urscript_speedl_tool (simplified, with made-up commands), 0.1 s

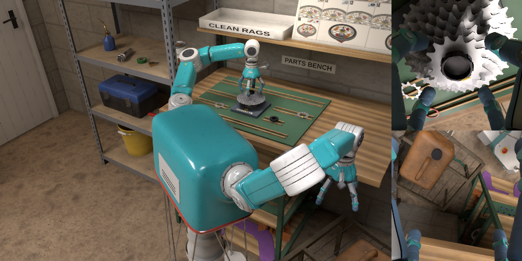R 377 822 850, 0 100 0, -44 0 90, 126, tips 0 -73 123, 72 0 123, 0 72 123, -72 0 123. L 208 849 1618, -1 100 1, 93 1 -37, 73, tips 0 43 123, 43 0 123, 0 -43 123, -43 0 123. Base. Camera 1824, -4 55 83, 100 7 0

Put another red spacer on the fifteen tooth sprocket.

right: speedl(in_tool([0.000, 0.000, 0.000, 0.00, 0.00, 0.00]), a=5)
right: rq_move(0)
right: set_thumb([0.000, 0.000, 0.000])
right: set_index([0.000, 0.000, 0.000])
right: set_middle([0.000, 0.000, 0.000])
right: set_ring([0.000, 0.000, 0.000])
left: speedl(in_tool([0.000, 0.000, 0.000, 0.00, 0.00, 0.00]), a=5)
left: rq_move(104)
left: set_thumb([0.000, 0.000, 0.000])
left: set_index([0.000, 0.000, 0.000])
left: set_middle([0.000, 0.000, 0.000])
left: set_ring([0.000, 0.000, 0.000])
set_base([0.000, 0.000, 0.00])
